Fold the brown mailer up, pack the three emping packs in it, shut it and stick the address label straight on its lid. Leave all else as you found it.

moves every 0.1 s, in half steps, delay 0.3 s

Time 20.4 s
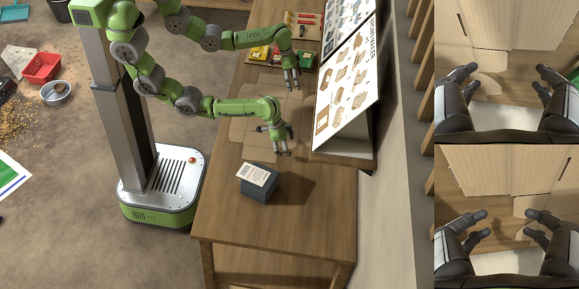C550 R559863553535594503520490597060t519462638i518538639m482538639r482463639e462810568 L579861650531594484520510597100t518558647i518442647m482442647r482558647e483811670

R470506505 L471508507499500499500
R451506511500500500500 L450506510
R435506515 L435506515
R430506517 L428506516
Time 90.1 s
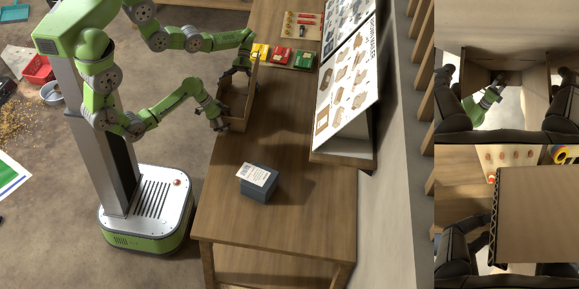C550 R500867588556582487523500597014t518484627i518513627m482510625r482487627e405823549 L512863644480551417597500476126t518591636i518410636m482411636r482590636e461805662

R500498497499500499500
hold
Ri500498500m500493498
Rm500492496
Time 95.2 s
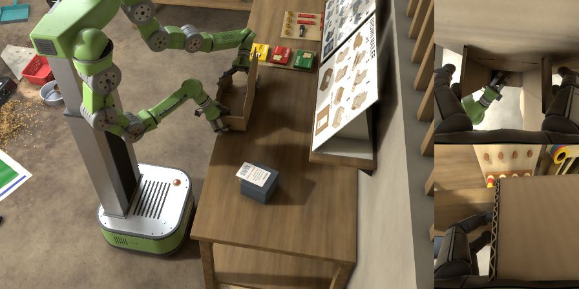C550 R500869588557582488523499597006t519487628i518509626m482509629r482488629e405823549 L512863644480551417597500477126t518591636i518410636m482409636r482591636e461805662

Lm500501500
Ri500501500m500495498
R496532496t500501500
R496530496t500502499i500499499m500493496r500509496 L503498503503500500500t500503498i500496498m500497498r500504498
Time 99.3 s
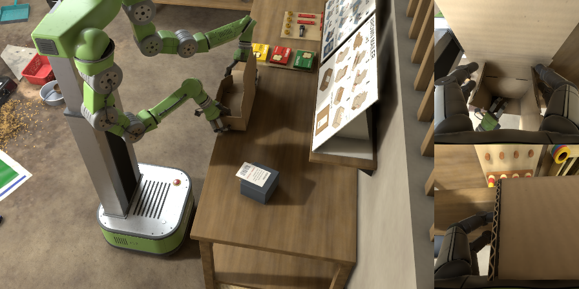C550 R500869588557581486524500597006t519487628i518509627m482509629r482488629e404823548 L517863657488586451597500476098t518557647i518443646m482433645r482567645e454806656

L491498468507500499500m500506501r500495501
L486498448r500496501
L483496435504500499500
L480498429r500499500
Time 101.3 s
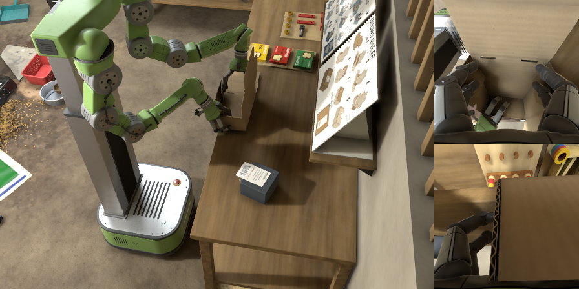C550 R500869588556582487524500597006t519487628i518509627m482509629r482488630e405823549 L513861642490591459597500476098t518557647i518443646m482441646r482558647e445811646

R496500498501496507500t500501499i500498498m500495497r500506497 L516460585496500496500i500505500m500506500r500493501
R497500497501496507500t500499500i500501500m500499500r500500501 L508452576491500490500m500506500r500494500
R497498500m500501500r500499500 L502442565483502483500
R497498500501500499500t500498500i500502500m500502500r500498500 L497436554477502477500t500499500r500497500
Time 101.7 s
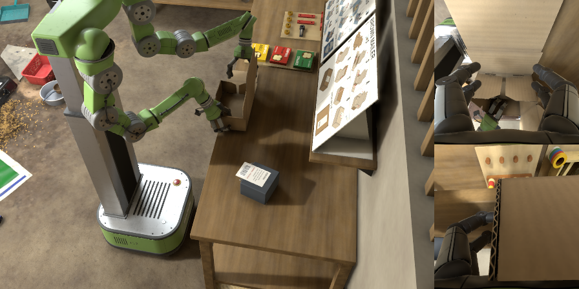C550 R499869588553584488522500598006t519487628i518509627m482509629r482488630e405823549 L518857660490590458597500476089t518553647i518448646m482444646r482556646e453805654

R497496500500500494500t500498499i500502500m500502499r500498499 L494452535483500483500t500502500i500502500m500502500
R497496500499500493500t500496499i500504500m500504499r500496499 L495476512492500491500t500496500i500509500m500510500r500491500
R500496500498500491500t500491501i500511502m500512501r500490500 L497494500t500498500i500501500m500501500r500499500
R500494500498500491500t500486503i500517503m500517501r500485501 Li500498500r500501500
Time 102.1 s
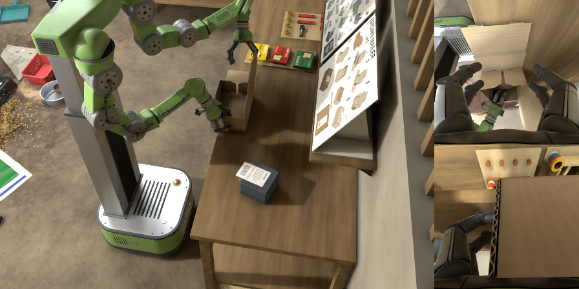C550 R499869589551585489521500598010t519485629i518511627m482511630r482486630e406823549 L519846673501585447596484477086t518552647i518449646m482449646r482551646e455798663

R500470500t500484506i500520508m500520506r500482505
R500436503t500485511i500517512m500520513r500482513
R501414504t500485515i500516515m500513514r500488514
R501412504m500507509
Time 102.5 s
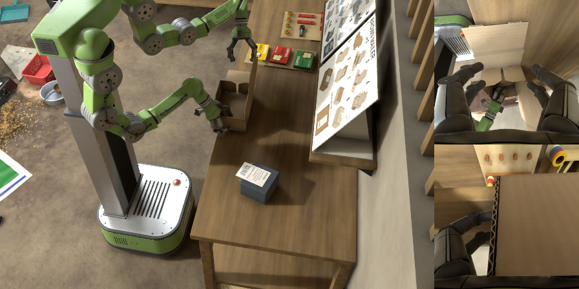C550 R500868589555582488521500598028t519476629i518520629m482521630r482477630e404823549 L519844674502584445596482477082t518550647i518452646m482452646r482548646e454797664

R504428507501500507500i500506506m500505505r500496505
R506452513503500516500
R509474519506500524500
R507488523507500529500
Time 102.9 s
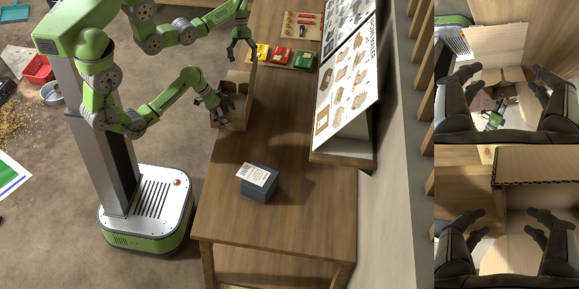C550 R500851590556582488521500598070t519456646i518543645m482541645r482459645e406820550 L519844674502584445596482477084t518550647i518450646m482451646r482550646e454797664

R506492524505500530500
R506494524505500530500
R506494524507500532500
R507494526508500530500
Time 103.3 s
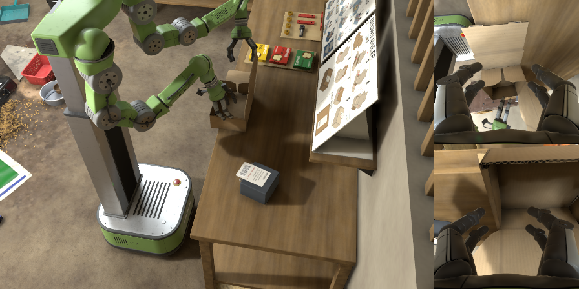C550 R502847594541591492521500598072t519456646i518544646m482544646r482456646e415815556 L519845674502584445596482477084t518550647i518450646m482451646r482550646e454797664

R507492526508500530500
R507494523508500530500
R506504522507500529500
R503518519506500522500
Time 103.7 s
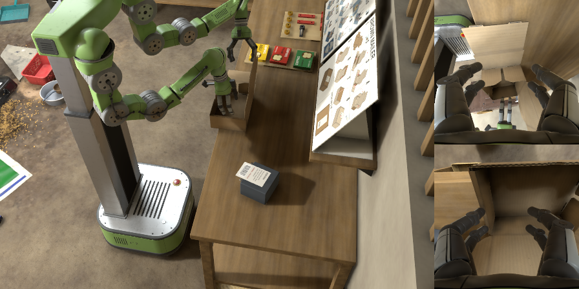C550 R503846599522597495521500598072t519456646i518544646m482544646r482456646e427808562 L519844674502584445596482477084t518550647i518450646m482451646r482550646e454797664

R501544510503500513500
R499568501502500506500
R496582498
R496582498
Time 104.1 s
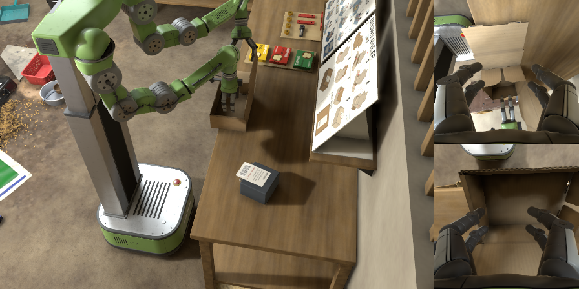C550 R504849605501600499521500598072t519456646i518544646m482544646r482456646e437802566 L519845674502584445596482477084t518550647i518450646m482451646r482550646e454797664

R497560500
R499530499
hold
hold
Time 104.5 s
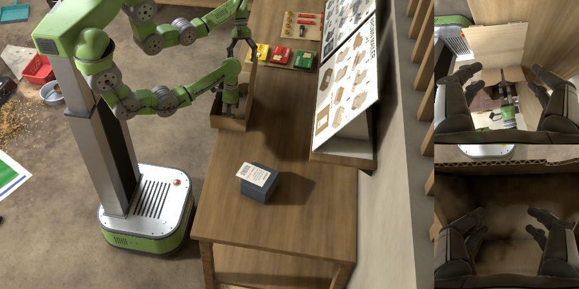C550 R504863605499600500521501598072t519456646i518544646m482544646r482456647e438807566 L519844674502584445596482477084t518550647i518450646m482451646r482550646e454797664

hold
Rt499500500
hold
hold
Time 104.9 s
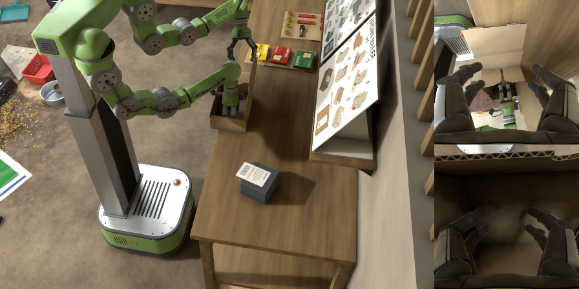C550 R504867605500600500521500598072t519456646i518544646m482544646r482456647e437808566 L519844674502584445596482477084t518550647i518450646m482451646r482550646e454797664

L495496497
L492494497
hold
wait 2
R499500499t501500500
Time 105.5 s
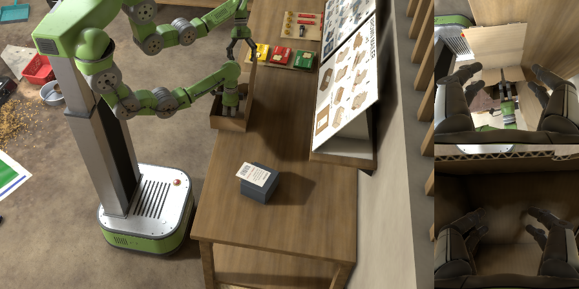C550 R504867605500600500521500598072t518456646i518544646m482544646r482456647e437808566 L518844674502584445596482477084t518550647i518450646m482451646r482550646e453797664

Lt500501501i500498501m500498501r500502501
Lt500508502i500492502m500491502r500508502
Lt500515501i500486501m500486501r500514501
Lt500518500i500482500m500485501r500518500
Lt500513499i500485499m500484499r500515499
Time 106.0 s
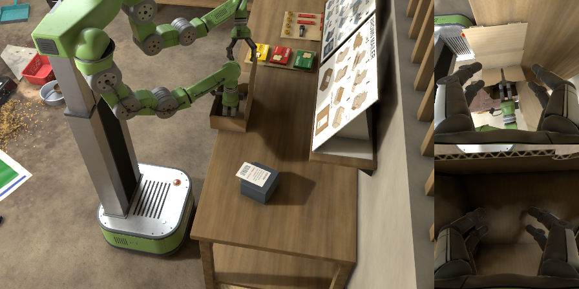C550 R504867605500600500521500598072t519456646i518544646m482544646r482456647e437808566 L518844674502584445596482477086t518551647i518449647m482449647r482551647e453797664

Lt501508499i500490499r500511499
L499498499t501505499r500505499
Lt500504499
Lt500501500
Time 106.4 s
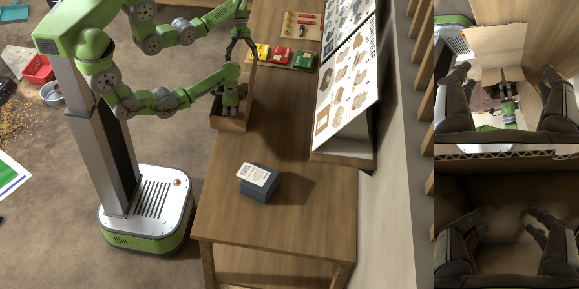C550 R504867605500600500521500598072t519456646i518544646m482544646r482456647e437808566 L518844674502584445596482477126t518571648i518429647m482429647r482571647e453797664

L497498497
R497498497 L496498496t500499500 B500501500
R496498496 L496498496
R496498493 L498498494 B500503500
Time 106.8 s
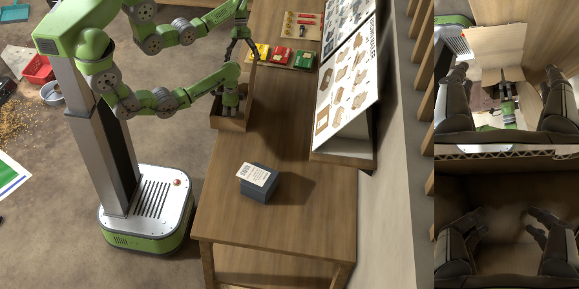C550 R504867605500600500521500598072t519456646i518544646m482544646r482456647e437808566 L519844674502584445596482477126t518575647i518426647m482426647r482574647e453797664

R498498491t499500500 L498498491 B500504500
R496498490 L496498490 B499505500
R496498490 L496498490 B499505500
R497500487 L495496488 B500505500
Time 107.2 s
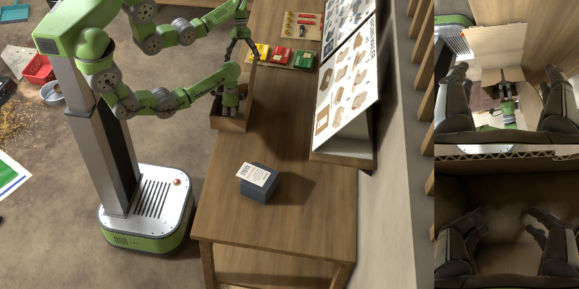C550 R504867605500600500521500598072t519456646i518544646m482544646r482456647e437808566 L518844673502584445596482477126t518574647i518426647m482426647r482574647e453797664

R497500484 L494496484 B500506500
R497500481 L495498483 B499507500
R495498483 L497500481 B499509500
R495498483 L494500481499500501500 B499509500
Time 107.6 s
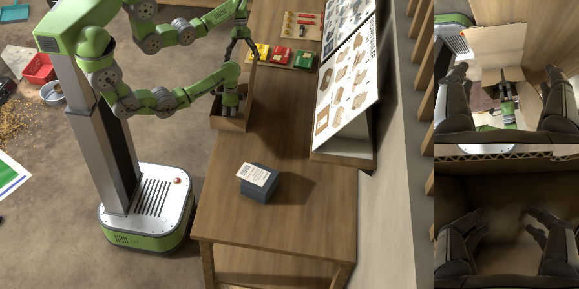C550 R504867605500600500521500598072t518456646i518544646m482544646r482456647e436809567 L518844674502584445596482477126t518574647i518426647m482426647r482574647e453798665

R494498481 L494498481 B499510500
R496498477 L496498480 B499510500
R494498476 L494496476 B500511500
R494500476 L495498473 B499512500
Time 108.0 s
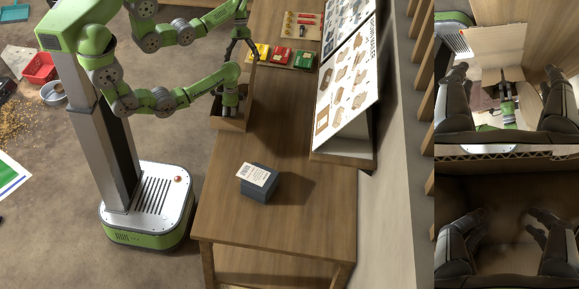C550 R504867605500600500521500598072t518456646i518544646m482544646r482456647e436810568 L518844673502584445596483477126t518574647i518426647m482426647r482574647e452799666

R496498474 L495498473 B499513500
R495500473 L493500474 B499513500
R493498471 L493498474 B499513501
R493500471 L495498470 B499514501
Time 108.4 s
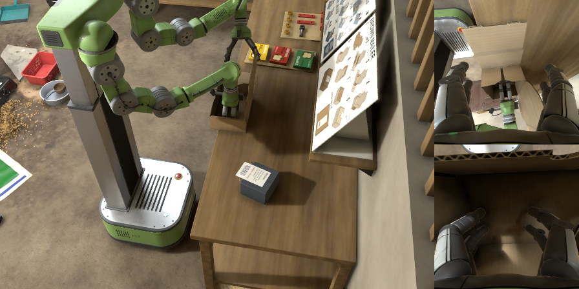C550 R504867605500600500521500598072t518456646i518544646m482544646r482456647e435811570 L518844673502584445596483477126t518574647i518426647m482426647r482574647e451800668

R493498468 L495496467 B499515500
R493498468 L493498468 B499515500
R493500468 L493500468 B499515500
R493498468 L492498467 B499516500
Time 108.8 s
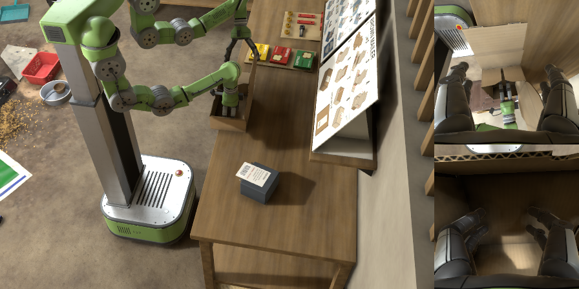C550 R504867605500600500520500598072t518456646i518544646m482544646r482456647e433812573 L518844673502583445596483477126t518574647i518426647m482426647r482574647e450802671

R494498466 L494498466 B498517500
R494500466 L494498466 B498517500
R494500466 L492498467 B499517500
R492498464 L492498464 B499517500
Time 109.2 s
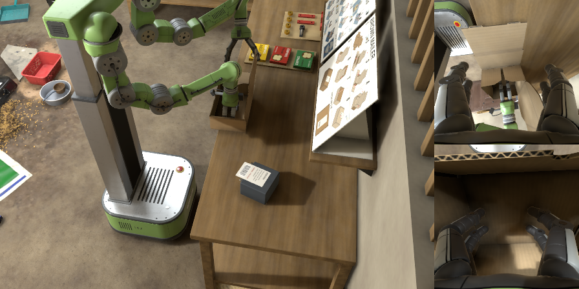C550 R504867605500600500521500598072t518456646i518544646m482544646r482456647e432813577 L518844673502584445596483477126t518574647i518426647m482426647r482574647e449804674

R494500463 L494500463 B499517500
R494500463e489498488 L494498463 B498518500
R492498464e489496488 L492498464 B499518501
R492498464e489498488 L492498464 B498518501
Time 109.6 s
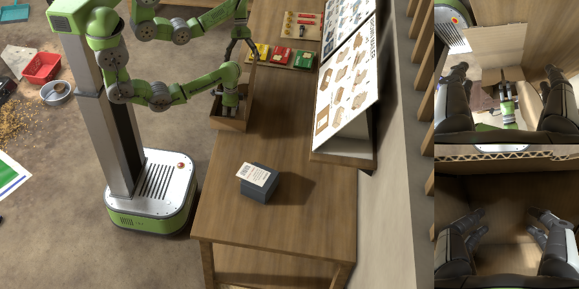C550 R504867605500600500520500598072t518456646i518544646m482544646r482456647e431814581 L518844673502584445596483477126t518574647i518426647m482426647r482574647e447807679

R491500463e491502487 L494498463 B499518500
R494498463e492502488 L494498463 B498519500
R494498463e492500488 L492498461 B499519500
R494498463 L492498461 B498518500
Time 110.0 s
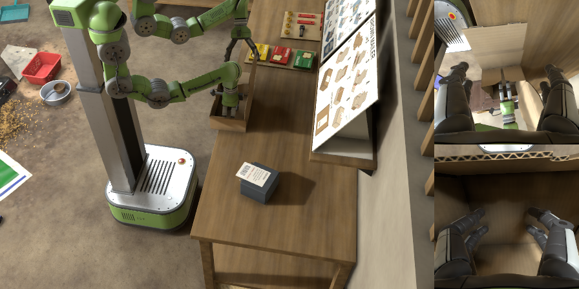C550 R504867605500600500520500598072t518456646i518544646m482544646r482456647e429814585 L518844673502583445596483477126t518574647i518426647m482426647r482574647e446809683

R491500463 L492498464 B499518500
R492500461 L494498463 B499518500
R494500463 L492498464 B499518500
R495500464 L492500464 B498518500
